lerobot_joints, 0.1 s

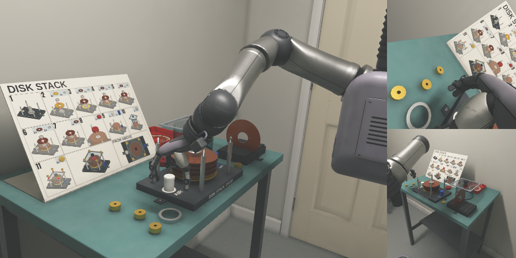R joints 115 -13 69 93 75 68 -75, 412 223 89, 0 0 -100, 99 13 0, 64, tips 13 1 104, 20 78 105, 5 78 105, -8 34 55. Torso joints 767. Base. Camera 33 727 388, 52 -81 -27, -83 -55 5
{"j1.pos": 114.7, "j2.pos": -12.7, "j3.pos": 68.8, "j4.pos": 93.3, "j5.pos": 74.9, "j6.pos": 68.5, "j7.pos": -75.4, "grip.pos": 80, "thumb_x.pos": 12.8, "thumb_y.pos": 0.8, "thumb_z.pos": 104.2, "index_x.pos": 19.8, "index_y.pos": 77.6, "index_z.pos": 105.1, "middle_x.pos": 5.2, "middle_y.pos": 77.7, "middle_z.pos": 105.5, "ring_x.pos": -7.9, "ring_y.pos": 34.2, "ring_z.pos": 54.9, "t1.pos": 767.1, "forward.pos": 0.0, "left.pos": 0.0, "turn_left.pos": 0.0}

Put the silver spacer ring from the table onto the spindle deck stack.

{"j1.pos": 110.7, "j2.pos": -15.1, "j3.pos": 64.2, "j4.pos": 92.4, "j5.pos": 70.5, "j6.pos": 65.8, "j7.pos": -71.4, "grip.pos": 79, "thumb_x.pos": 12.8, "thumb_y.pos": 0.8, "thumb_z.pos": 104.2, "index_x.pos": 19.8, "index_y.pos": 77.8, "index_z.pos": 105.1, "middle_x.pos": 5.1, "middle_y.pos": 77.3, "middle_z.pos": 105.4, "ring_x.pos": -8.1, "ring_y.pos": 34.1, "ring_z.pos": 54.3, "t1.pos": 767.2, "forward.pos": -0.1, "left.pos": 0.0, "turn_left.pos": 0.0}
